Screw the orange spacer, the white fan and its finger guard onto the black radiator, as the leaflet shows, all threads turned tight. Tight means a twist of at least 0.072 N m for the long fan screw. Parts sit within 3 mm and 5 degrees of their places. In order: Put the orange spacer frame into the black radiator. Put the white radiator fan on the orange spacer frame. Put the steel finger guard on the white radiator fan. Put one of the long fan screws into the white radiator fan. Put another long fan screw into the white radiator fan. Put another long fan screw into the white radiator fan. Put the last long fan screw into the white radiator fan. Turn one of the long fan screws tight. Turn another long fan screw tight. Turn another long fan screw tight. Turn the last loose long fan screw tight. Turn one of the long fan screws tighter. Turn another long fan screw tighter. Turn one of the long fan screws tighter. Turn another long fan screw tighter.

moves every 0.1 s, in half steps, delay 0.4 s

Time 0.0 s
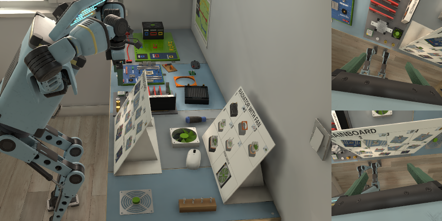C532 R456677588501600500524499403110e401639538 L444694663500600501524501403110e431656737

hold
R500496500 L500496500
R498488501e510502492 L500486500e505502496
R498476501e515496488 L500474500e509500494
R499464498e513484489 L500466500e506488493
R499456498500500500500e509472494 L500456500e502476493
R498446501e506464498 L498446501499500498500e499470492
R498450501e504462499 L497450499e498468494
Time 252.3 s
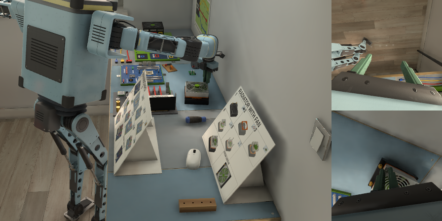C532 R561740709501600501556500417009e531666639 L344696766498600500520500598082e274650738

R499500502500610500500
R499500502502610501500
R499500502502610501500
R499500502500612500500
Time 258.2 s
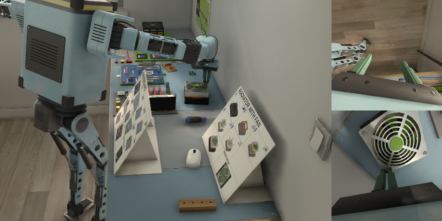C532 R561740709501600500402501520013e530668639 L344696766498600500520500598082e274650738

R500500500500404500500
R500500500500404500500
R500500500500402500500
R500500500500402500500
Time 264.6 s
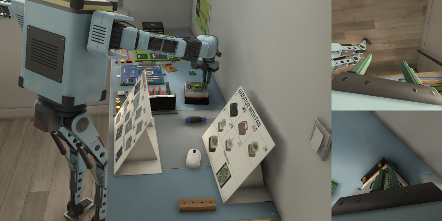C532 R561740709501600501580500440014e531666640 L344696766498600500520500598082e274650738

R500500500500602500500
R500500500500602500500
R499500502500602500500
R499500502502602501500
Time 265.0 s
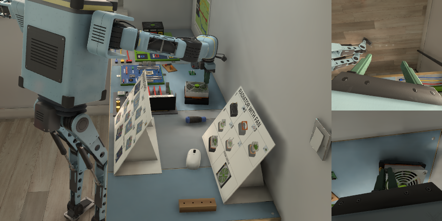C532 R561740709501600500516500401008e530667639 L344696766498600500520500598082e274650738

R499500502502602501500
R499500502502602501500
R499500502500602500500e501496503
R501500503500602500500
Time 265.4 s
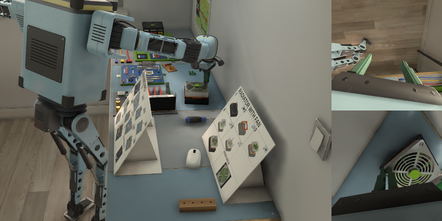C532 R561740709502600500442501419008e530668639 L344696766498600500520500598082e274650738

R501500503500602500500
R501500503502594501500
R501500503502558501500
R501500503500520500500
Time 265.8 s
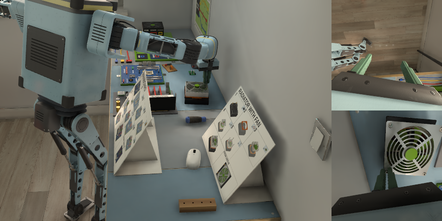C532 R561740709501600500402501482008e530668639 L344696766498600500520500598082e274650738

R501500503501504498500
hold
R502500501
R502500501500492500510
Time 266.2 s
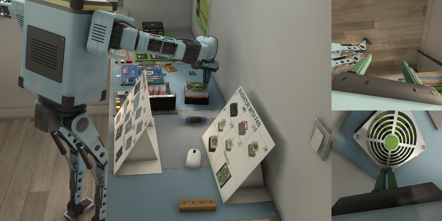C532 R561740709501600500410500544008e530669639 L344696766498600500520500598082e274650738

R502500501500456500506
R502500501500416500500
R500500500500400500500
R500500500500398500500
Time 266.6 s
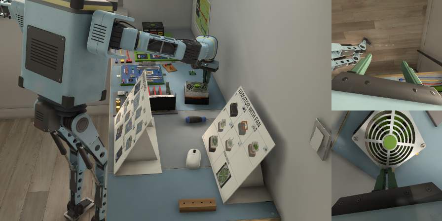C532 R561740709501600500411501546008e530669639 L344696766498600500520500598082e274650738

R500500500500398500500
R500500500500398500500
R500498500500398500500
R500498500500398500500
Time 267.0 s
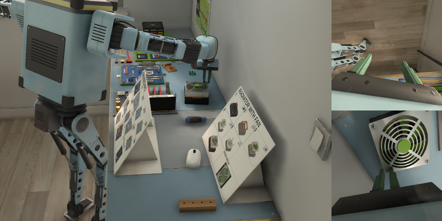C532 R561740709501600500400501496014e530668639 L344696766498600500520500598082e274650738

R500500500500398500500
R500502500500398500500
R500500500500398500500
R500500500500398500500
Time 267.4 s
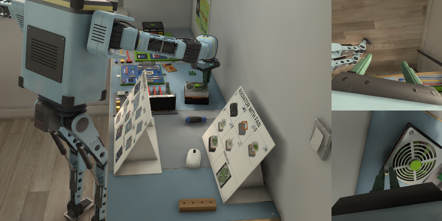C532 R561740709501600500431501427014e530668640 L344696766498600500520500598082e274650738

R500500500500398500500
R500500500500398500500
R500500500500398500500
R501500498500406500500e502490501
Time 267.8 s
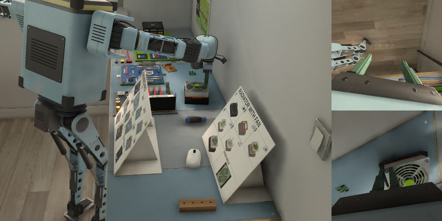C532 R561740709501600500502500400014e530667640 L344696766498600500520500598082e274650738

R501500498500442500500
R500498500500480500500
hold
R499500502500500500500
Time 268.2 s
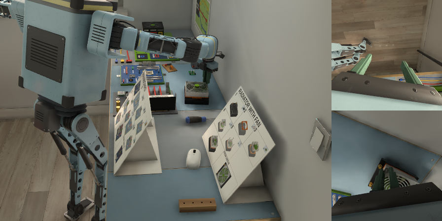C532 R561740709501600501571500430014e530667640 L344696766498600500520500598082e274650738

hold
R500500500500508500486
R500500500500544500500
R500500500500580500500
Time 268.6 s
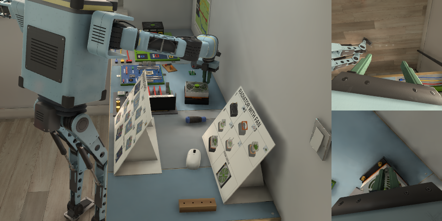C532 R561740709501600500587499451014e531666640 L344696766498600500520500598082e274650738

R500500500500598500500
R500500500500602500500
R500500500500602500500
R500500500500602500500
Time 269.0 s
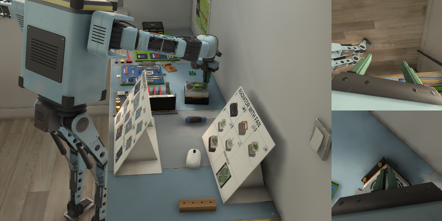C532 R561740709501600500579499439008e531666640 L344696766498600500520500598082e274650738

R500500500500602500500
R500500500500602500500
R500500500500602500500
R500500500500602500500
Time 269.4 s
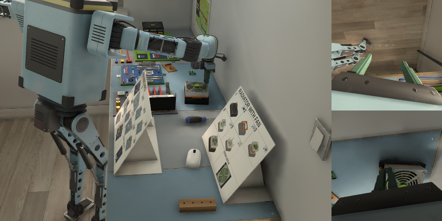C532 R561740709501600500516500401008e530667639 L344696766498600500520500598082e274650738

R500500500502602501500
R500500500502602501500
R500500500500602500500
R500500500500602500500e501498503
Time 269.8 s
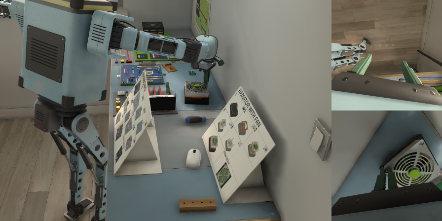C532 R561740709501600500442501418008e530668639 L344696766498600500520500598082e274650738

R502500501500602500500
R502500501500596500500
R502500501500560500500
hold
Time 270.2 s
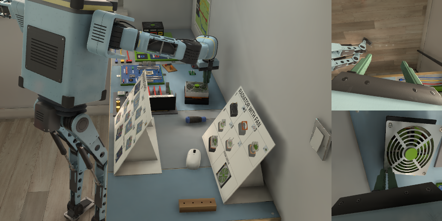C532 R561740709501600500402501482008e530669639 L344696766498600500520500598082e274650738

hold
R502500501500500500500
R502500501500492500510
R502500501500456500506
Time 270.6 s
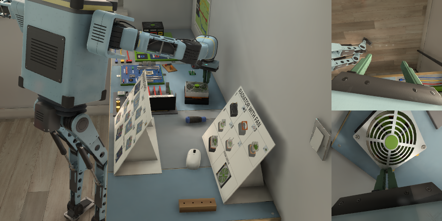C532 R561740709501600500410501544008e530669639 L344696766498600500520500598082e274650738

R502500501500418500500
R500502500500402500500
R500500500500398500500
R500500500500398500500
